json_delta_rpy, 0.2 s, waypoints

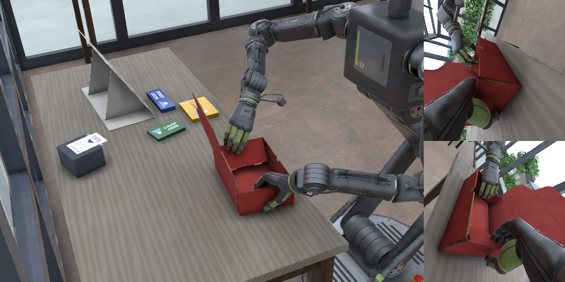R 502 -104 67, 41 1 -91, 45 87 21, 35, tips 15 22 124, 21 72 126, 4 73 125, -13 70 121, -27 71 109. L 523 135 17, 51 -16 -84, 8 99 -14, 6, tips 10 -32 124, 20 -53 123, 3 -53 125, -12 -60 121, -28 -57 109. Base. Camera 1037 1165 975, -28 -80 -54, -93 37 -7

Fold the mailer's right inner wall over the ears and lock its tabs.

{"right": {"position": {"x": 0.6, "y": -2.3, "z": -6.5}, "rotation": {"roll": -0.3, "pitch": 0.9, "yaw": -0.5}, "grip": 0.38, "thumb": {"thumb_x": 0.1, "thumb_y": 0.2, "thumb_z": 0.1}, "index": {"index_x": 0.0, "index_y": 2.5, "index_z": 0.1}, "middle": {"middle_x": 0.8, "middle_y": 0.4, "middle_z": 0.0}, "ring": {"ring_x": 0.7, "ring_y": 4.4, "ring_z": -0.5}, "little": {"little_x": 0.1, "little_y": 2.3, "little_z": -0.1}}, "left": {"position": {"x": -4.2, "y": -3.0, "z": -19.7}, "rotation": {"roll": 0.2, "pitch": -0.7, "yaw": -0.7}, "grip": 0.00, "thumb": {"thumb_x": 6.8, "thumb_y": -15.0, "thumb_z": -4.0}, "index": {"index_x": 0.0, "index_y": -0.1, "index_z": 0.0}, "middle": {"middle_x": 0.4, "middle_y": 3.9, "middle_z": -1.8}, "ring": {"ring_x": 0.2, "ring_y": -0.3, "ring_z": -0.3}, "little": {"little_x": 0.2, "little_y": 0.8, "little_z": -0.2}}, "base": {"forward": 0.0, "left": -0.1, "turn_left": 0.0}}
